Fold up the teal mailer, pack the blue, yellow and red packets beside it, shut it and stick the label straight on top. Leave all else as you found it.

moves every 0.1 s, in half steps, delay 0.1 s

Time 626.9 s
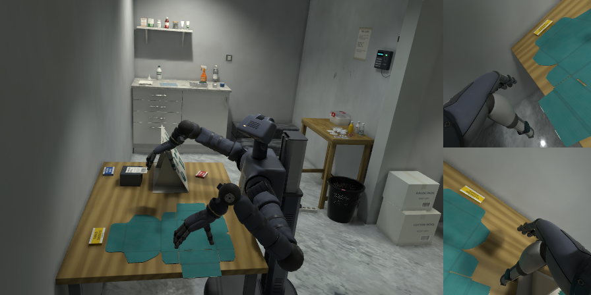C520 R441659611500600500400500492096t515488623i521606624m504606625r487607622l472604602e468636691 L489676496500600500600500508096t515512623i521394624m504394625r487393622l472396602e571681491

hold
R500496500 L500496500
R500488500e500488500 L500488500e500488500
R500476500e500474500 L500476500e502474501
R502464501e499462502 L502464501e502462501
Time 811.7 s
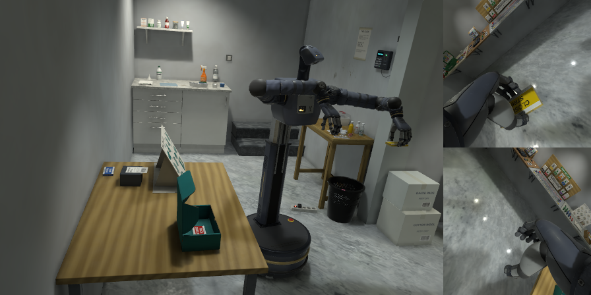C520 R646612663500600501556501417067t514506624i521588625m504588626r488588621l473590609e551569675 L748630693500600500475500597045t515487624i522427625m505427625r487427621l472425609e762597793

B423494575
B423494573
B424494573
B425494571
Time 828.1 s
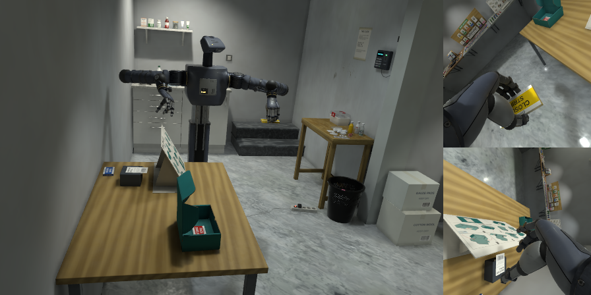C520 R421628748476588460586500448070t515492624i521600626m504553625r487566622l472607601e345590821 L581630757500600500494500600045t515487625i521427625m504427625r488427621l472430609e614597853

Rt500506500i500495500r500493499l500497502
Rt500505500i500496500r500495500l500497502
Rt500505500i500496500r500495500l500497502
Rt500506500i500496500r500497500l500497502
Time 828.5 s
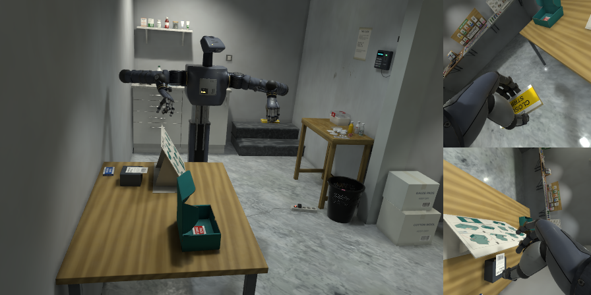C520 R421628748476588460586500448059t515498624i521594626m504550625r487554622l472602604e345590821 L581630757500600500494500600045t516487625i521427625m504427625r488427621l472430609e614597853

Rt500506500i500496500l500496502
Rt500506500i500496500l500496502
Rt500506500i500496500
Rt500507500i500496500l500497501
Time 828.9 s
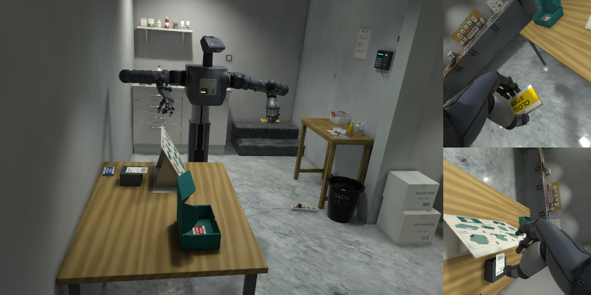C520 R421628748476588460586500448050t515505624i521589626m504550625r487551622l472597606e345590821 L581630757500600500494500600045t516487625i521427625m504427625r488427621l472430609e614597853

Rt500507500i500496500l500496502
Rt500507500i500496500
Rt500507500i500495500l500494502
Rt500507500i500495500l501491501
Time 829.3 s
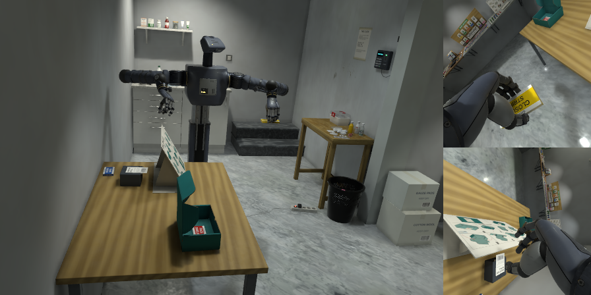C520 R421628748476588460586500448040t515513624i521584626m504550625r487551621l472593608e345590821 L581630757500600500494500600045t516487625i521427625m504427625r488427621l472430609e614597853

Rt500506500i500495500
Rt500506500i500495500l500495500
Rt500506500i500495500l500495500
Rt500506500i500495500l500494500
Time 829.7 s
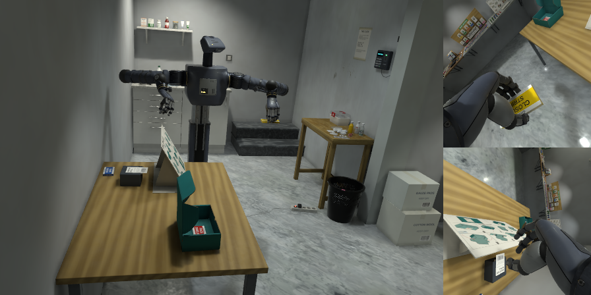C520 R421628748476588460586500448029t515521624i521578626m504550625r487551621l473584609e345590821 L581630757500600500494500600045t516487625i521427625m504427625r488427621l472430609e614597853

Rt500506500i500495500l500494500
Rt500505500i500494500l500494500
Rt499505500i500494500l500494500
Rt499505500i500494500l500495500
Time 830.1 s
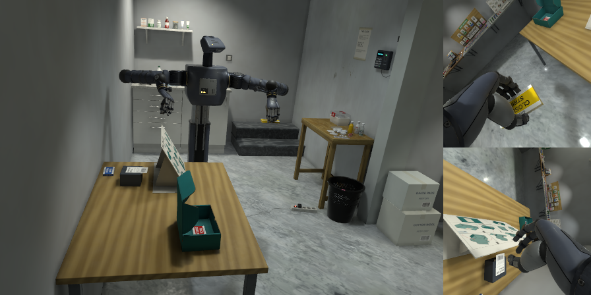C520 R421628748476588460586500448019t516528624i521572626m504550625r487551621l473577609e345590821 L581630757500600500494500600045t516487625i521427625m504427625r488427621l472430609e614597853

Rt500505500i500494500l500495500
Rt500505500i500494500l500495500
Rt500505500i500494500l500495500
Rt500505500i500494500l500495500
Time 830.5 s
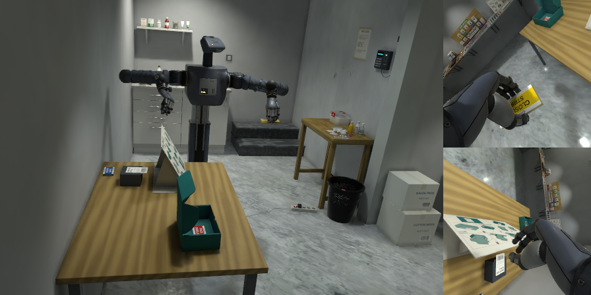C520 R421628748476588460586500448009t515533624i521565626m504550625r487551621l472571609e345590821 L581630757500600500494500600045t516487625i521427625m504427625r488427621l472430609e614597853

Rt500505500i500494500l500495500
R492506498500502500500t500495500i500501500m500512501r500509500
R459526487501510498500t500486500i500511500m500520501r500516501l500505500
R426548477503520495500t500477500i500520500m500523501r500527500l500513500
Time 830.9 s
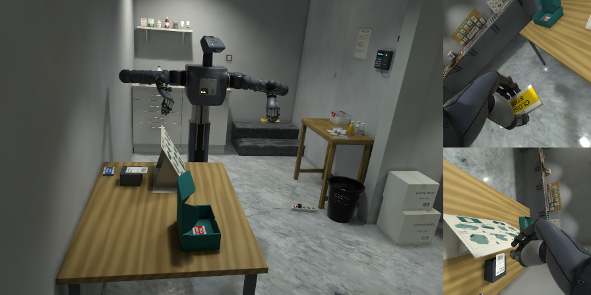C520 R421629748476588460585500448003t515538625i521558626m504552625r487552621l472565609e344590822 L581630757500600500494500600045t516487625i521427625m504427625r488427621l472430609e614597853

R410560470505524491500t500473500i500525500m500527500r500528500l498523500
R408562469505524491500t500472499i500527499m500528499r500530499l498526497
R411564466506524494500t500473499i500524500m500524500r501522500l499524494
R415566464505524496500t500474495i500526495m500526497r500528496l501519492
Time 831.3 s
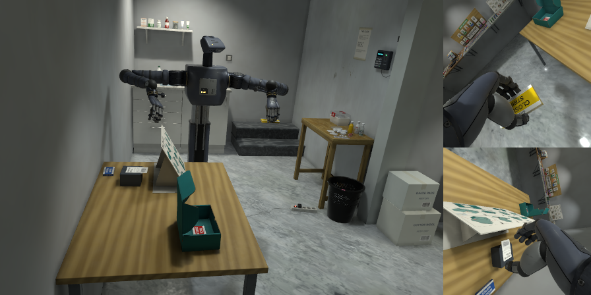C520 R403640742474591467576498435062t515509625i521586626m504585626r487585622l470588609e342591831 L581630757500600500494500600045t516487625i521427625m504427625r488427621l472430609e614597853

R419566461504524493500t500480494i500519494m500521495r500520496l503512493
R419566461504524493500t500489495i500511495m500514495r500514496
R420568459504524493500i500506496l501504497
R421570458506526494500i500505497l499505497
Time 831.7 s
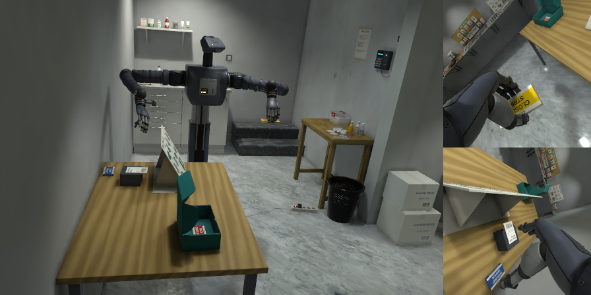C520 R386655735474593475563497423096t515482620i521609623m504612622r487613618l473605602e342591831 L581630757500600500494500600045t516487625i521427625m504427625r488427621l472430609e614597853

R424572455506526494500i500504497 Lr499501500
R428570452503524495500i500504497
R431572452503524495500i500504497l500503498
R434574449504524493500l500502498
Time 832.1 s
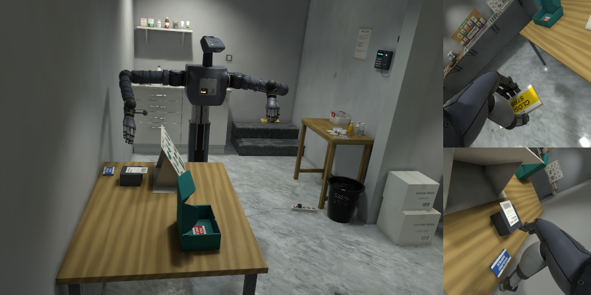C520 R369670725474595483548498412096t515481619i521609623m504614621r488614618l472609599e344592822 L581630757500600500494500600045t516487625i521427625m504427625r487427621l472430609e614597853

R435576447504524493500e527514424
R439578445506524494500i501504497
R443576438503524495500i501504497l499503498
R451572442503522495500i501504497l499503498
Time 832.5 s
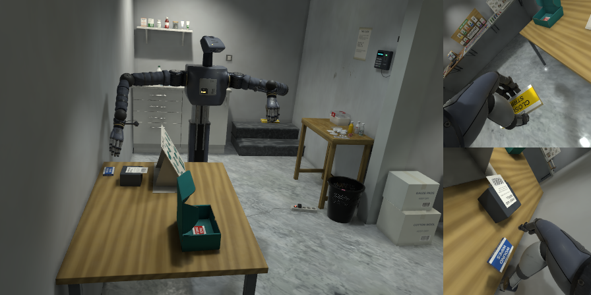C520 R355686715477597491531499405096t515480619i521610623m504614621r488614618l473609599e350595807 L581630757500600500494500600045t516487625i521427625m504427625r487427621l472430609e614597853

R471544464502514496500i500504497
Ri500504497
Ri500504497
Ri500504497
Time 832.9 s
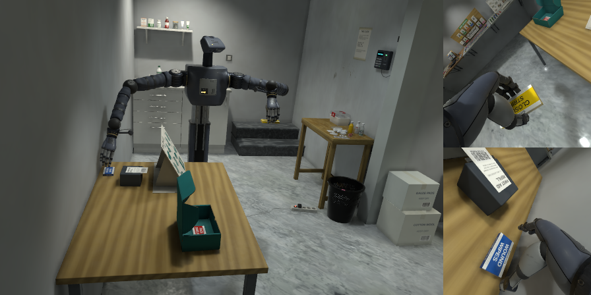C520 R349697707480598496521500402096t515480619i521610623m504614621r488614618l472611597e358602797 L581630756500600500494500600045t516487625i521427625m504427625r487427621l472430609e614597853

R502500501i500504497
Ri500504497
Ri500504497
R502502501i500504497
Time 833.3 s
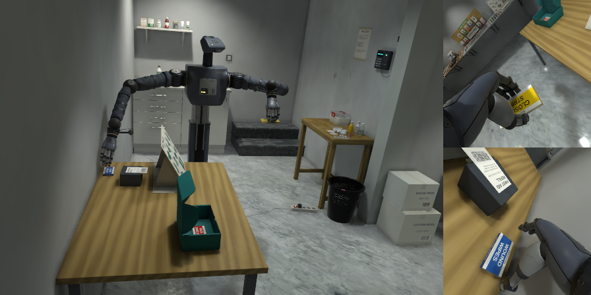C520 R349696707479598495521500402096t515480619i521610623m504614621r488614618l472611597e358602797 L581630757500600500494500600045t516487625i521427625m504427625r487427621l472430609e614597853

Ri500504497
Ri501504497
Ri501504497
Ri501504497
R501516498i500504497
